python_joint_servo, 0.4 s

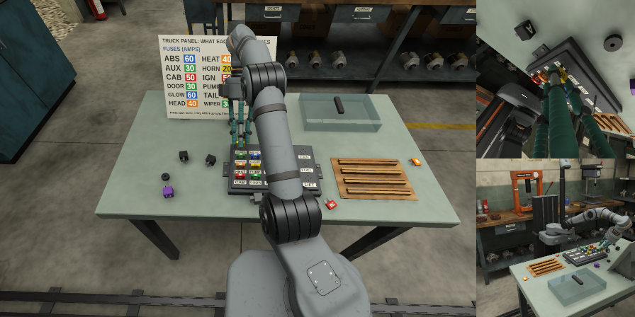R joints -27 14 54 49 -52 147 -137, 501 177 80, -59 -1 -80, 80 1 -59, 34. Torso joints 621. Base. Head 2 54. Camera 13 171 646, 59 2 -81, 3 -100 0
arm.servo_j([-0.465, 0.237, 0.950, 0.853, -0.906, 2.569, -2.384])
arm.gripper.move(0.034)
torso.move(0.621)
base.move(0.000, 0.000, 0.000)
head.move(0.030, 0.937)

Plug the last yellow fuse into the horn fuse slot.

arm.servo_j([-0.475, 0.271, 0.967, 0.862, -0.862, 2.529, -2.378])
arm.gripper.move(0.025)
head.move(0.028, 0.936)
